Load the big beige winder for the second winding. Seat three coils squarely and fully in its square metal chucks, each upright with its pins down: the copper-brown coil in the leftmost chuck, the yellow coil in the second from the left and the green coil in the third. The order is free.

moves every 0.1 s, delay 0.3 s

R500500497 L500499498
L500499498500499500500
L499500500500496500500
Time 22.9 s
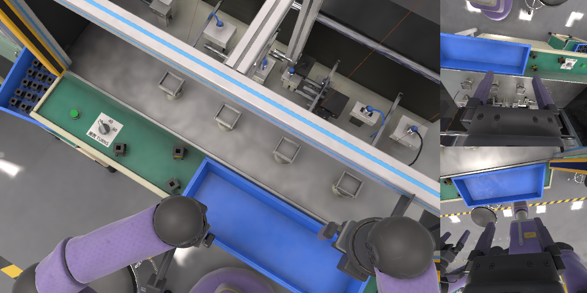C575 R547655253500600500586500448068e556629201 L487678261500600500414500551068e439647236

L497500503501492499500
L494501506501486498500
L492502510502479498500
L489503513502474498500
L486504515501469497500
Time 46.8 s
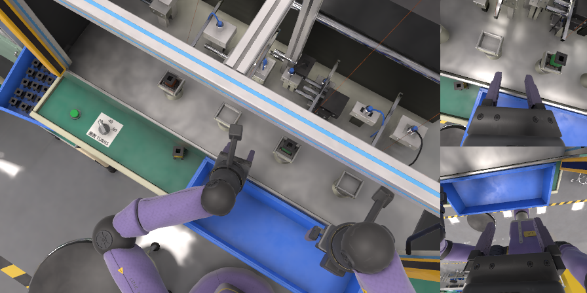C575 R547678253500600500586500448068e567658207 L509716306524572565594498467040e449698256

L451521498495490502500
L456523499496491502500
L467524501496493502500
L480524503497495501500
L492519504499497501500
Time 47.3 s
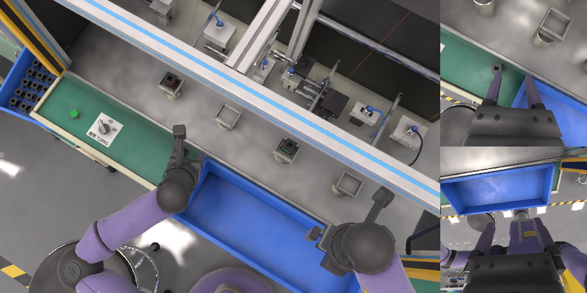C575 R547678252500600500586500448068e567658207 L481726305510579561599499485040e434697242

L499512502
L501505500
hold
hold
hold
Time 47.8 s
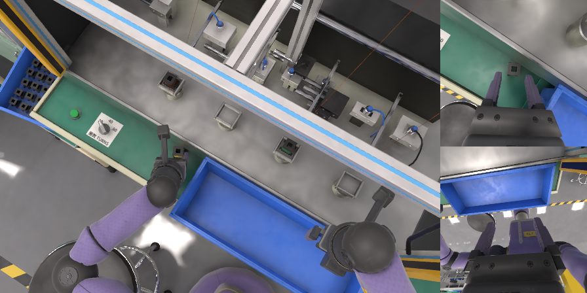C575 R547678253500600500586500448068e567658207 L473737308505581559600500492040e432697239

L501503500
L502509502
L501514503
L501515502
L501511500
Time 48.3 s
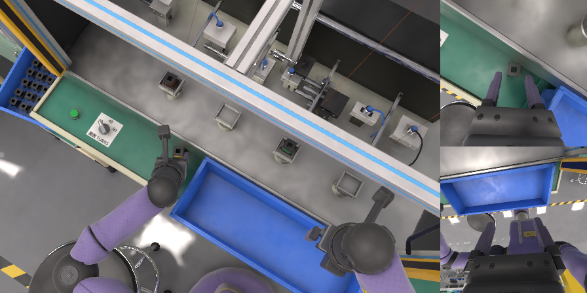C575 R547678252500600500586500448068e567658207 L474738308505581559600500492040e432697239

L501506499
hold
hold
L500499498500500500460
hold
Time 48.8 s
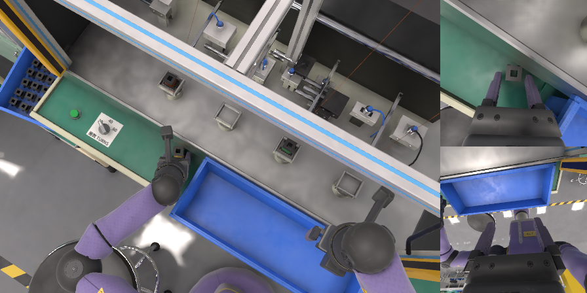C575 R547678252500600500586500448068e567658206 L474744310505581559600500492040e433699241

hold
L500500499
hold
hold
hold
L499496498500499500500
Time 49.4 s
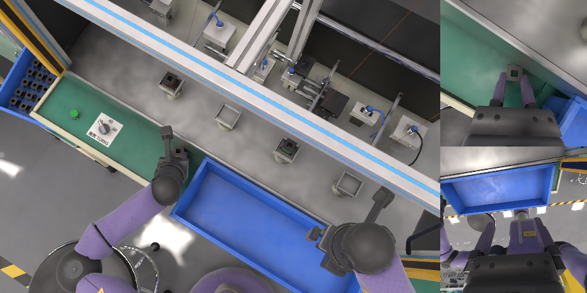C575 R547678252500600500586500448068e567658207 L474745310505581559600500492025e433699241

L497493498500497500500
L495491497500493500500
L492491496500489500500
L490494495500486500500
L489497495500483500500
L489498496500481500500
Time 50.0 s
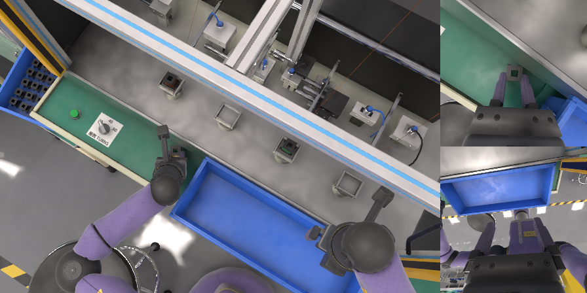C575 R547678253500600500586500448068e567658207 L472742309500581559600500500025e433698240

L490499496500481500500
L490500495500481501500
L490501495500483501500
L493504496500487500500
L496507496500492500500
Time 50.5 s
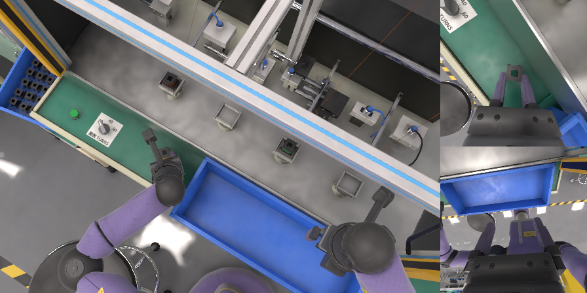C575 R547678253500600500586500448068e567658207 L466741307481581555595500533025e434699242

L498507497
L500505498500499500516
hold
hold
L500500499
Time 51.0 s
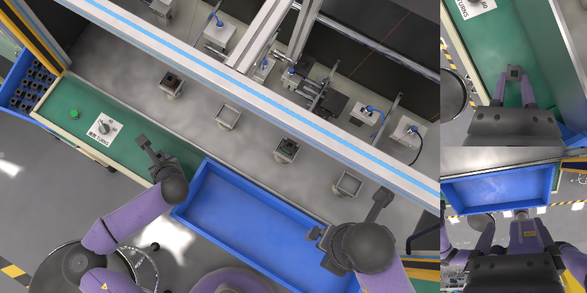C575 R547678253500600500586500448068e567658206 L463744306472581551588500548025e435700243

hold
hold
hold
L502493495
L503488492501501500500
L504485492501504500500
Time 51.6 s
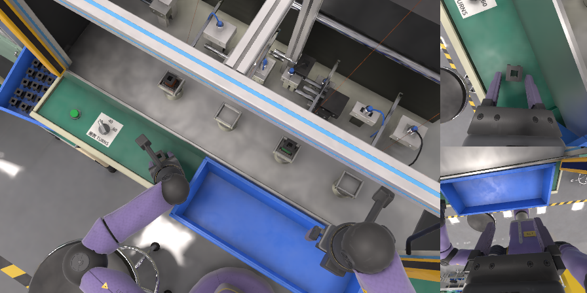C575 R547678253500600500586500448068e567658207 L463745307472581551587500549041e436700244

L504484493501508500500
L502489496501513500500
L500495499501516500500
L499497501501518499500
L499498501502519499503
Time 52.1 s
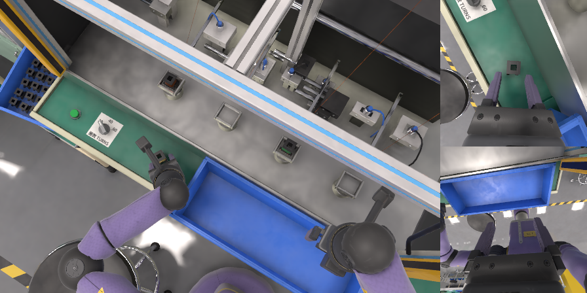C575 R547678252500600500586500448068e567658206 L465739304475580554590499543041e434698241

L499499501502519500500
L499498501502519500500
L499498501502519499500
L499498500502519499500
L500498500502519499500
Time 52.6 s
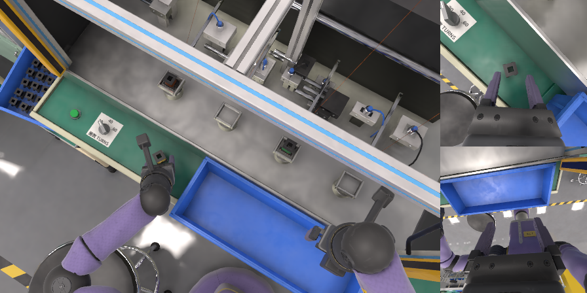C575 R547678252500600500586500448068e567658207 L464738305495579561599498510044e429695233

L499498500502519500500
L499498500501519500500
L499499500501519500500
L499499500502519499500
L499498500502519499503
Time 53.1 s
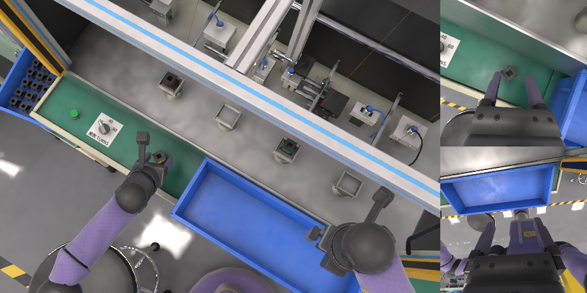C575 R547678252500600500586500448068e567658207 L463737306519577561596498474044e427693228

L500498499502519500500
L500498499502520500500
L499498499502520500500
L499499498502519500500
L499499498502518500500
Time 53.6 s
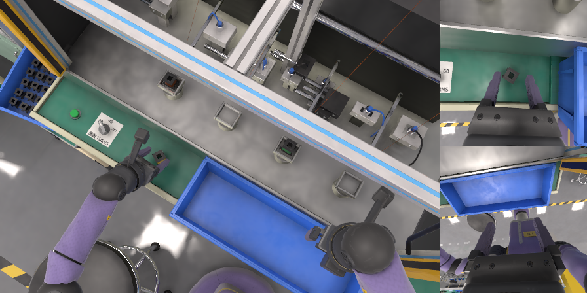C575 R547678252500600500586500448068e567658207 L463737307540575552581498441046e427694228

L499499499502517500500
L499498498501513500500
L500498498501508500500
L500499498501504500500
hold
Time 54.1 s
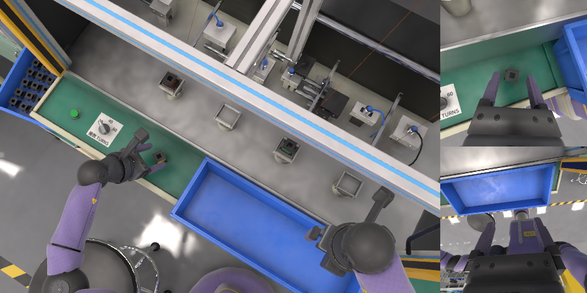C575 R547678252500600500586500448068e567658207 L462737307557573537555500417047e429697233

hold
L502504499500501500500
L503509500
L504513501500501500500
L504515501
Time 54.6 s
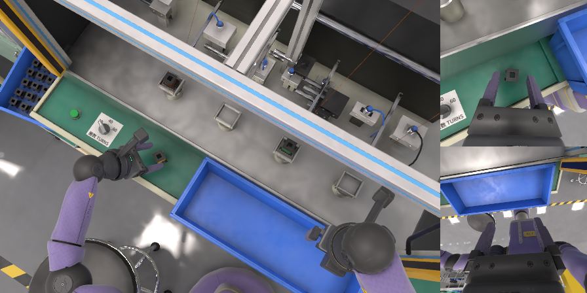C575 R547678252500600500586500448068e567658206 L461737307560573533548500413047e430697235

L503512499500501500500
L501507498
hold
hold
L501499498500500501460
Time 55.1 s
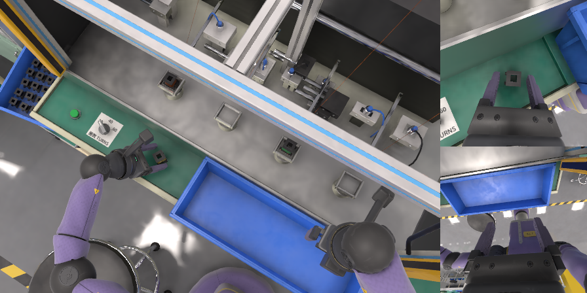C575 R547678253500600500586500448068e567658207 L463744308561573532546500411047e431698237

L501499498500500500460
L501499498500500500460
L501499498500500500460
L501499498500500500468
hold
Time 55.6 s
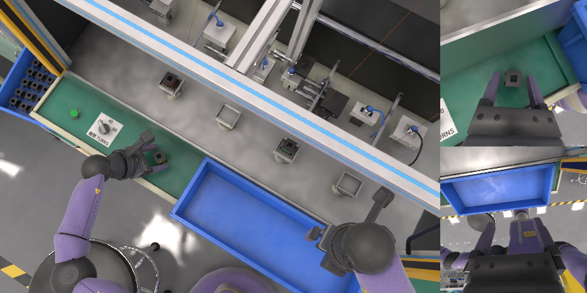C575 R547678252500600500586500448068e567658206 L463745308561573532546500411044e431698237

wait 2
L499493498
L498485498500499500500
L497472498500496500500
L497461498500494500500
L503458501500492500500
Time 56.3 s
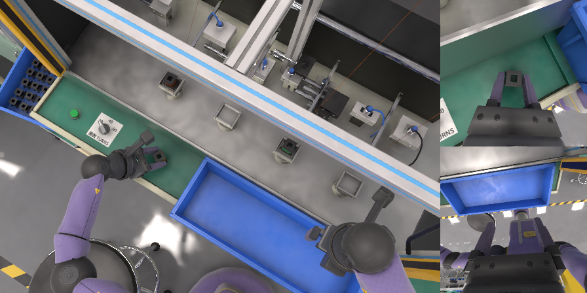C575 R547678253500600500586500448068e567658207 L463744308560573531546500411031e431698237

L512461506500491500500
L526471512501489500500
L539480517501487499500
L545484519501486499500
L547486520501486500500
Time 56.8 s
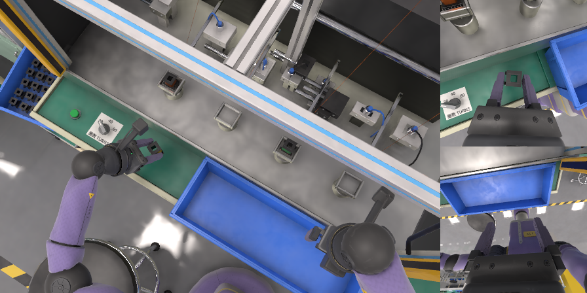C575 R547678252500600500586500448068e567658206 L464725309556574538557500418031e430696235

Re497501501 L548487520501486500500e529502533
L548488520501486500500e532498533
L544492518501488500500
L539498515501490500500
L528501510501493500500
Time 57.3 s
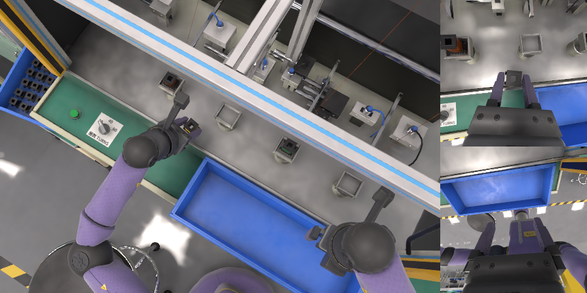C575 R547678253500600500586500448068e567657206 L487717321544574551576500435031e440698249

L517502505500496500500
L508502501
hold
hold
hold
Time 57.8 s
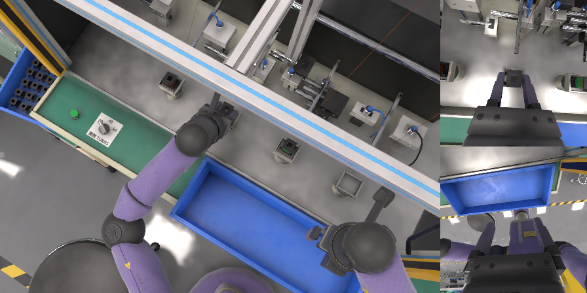C575 R547678253500600500586500448068e567657206 L505715329535573558586500449031e454697259

L500502498
L501506498
L500509498
L500510498
L500508498
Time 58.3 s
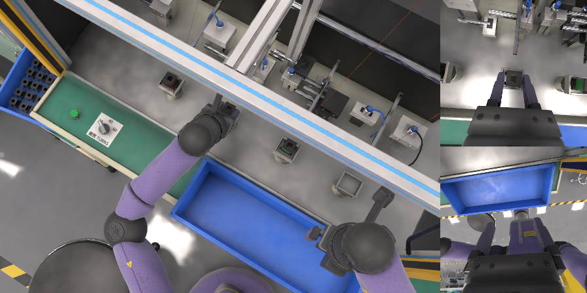C575 R547678253500600500586500448068e567657206 L505717330535573558586500449031e454697260

L501505498501500500516
hold
hold
L500500498
hold
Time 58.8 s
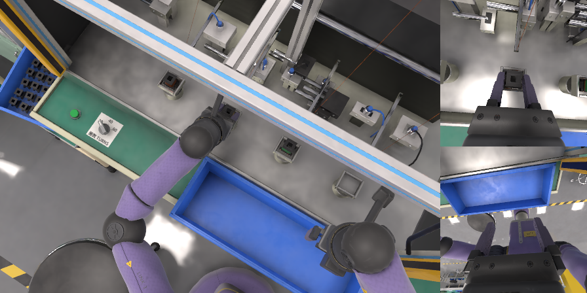C575 R547678252500600500586500448068e567657206 L505721330535573559586500449035e453699259

hold
L499494495
L496487491
L492479483
L487473476
L483471471
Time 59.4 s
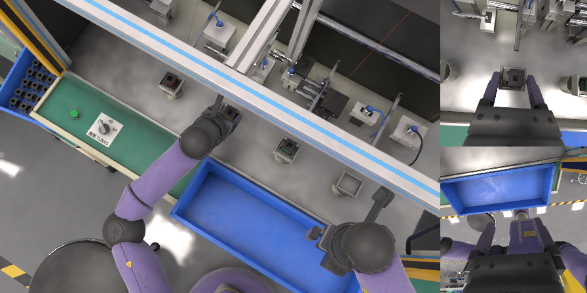C575 R547678253500600500586500448068e567657206 L505721329535573559586500449047e453699259

L482472468
L486479474
L491487483
L496494491499500500500
hold
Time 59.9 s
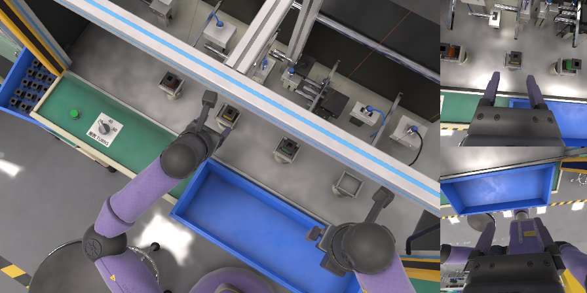C575 R547678252500600500586500448068e567657206 L497707317535573559586501449047e444696253

hold
hold
hold
hold
hold
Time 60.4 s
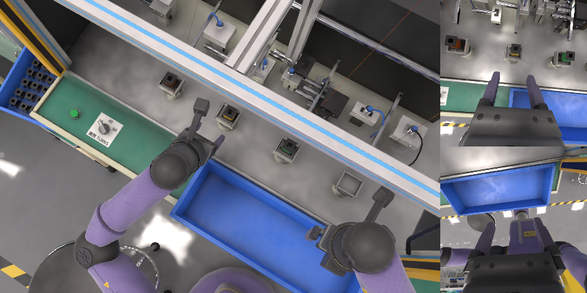C575 R547678253500600500586500448068e567657206 L495704313535573559586500449047e442695251

hold
hold
hold
hold
hold
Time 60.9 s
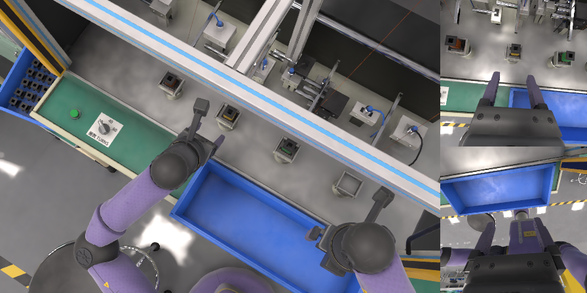C575 R547678252500600500586500448068e567657206 L495704312535573559586500449047e442695251

hold
hold
hold
hold
hold
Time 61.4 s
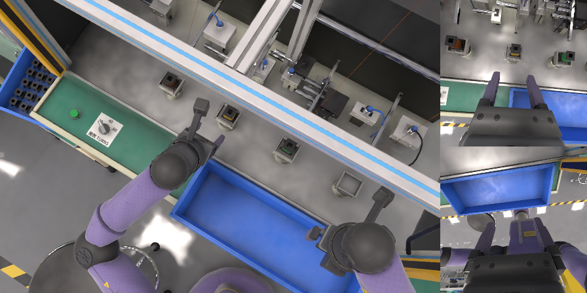C575 R547678253500600500586500448068e567657206 L495704312535573559586500449047e442695251

done
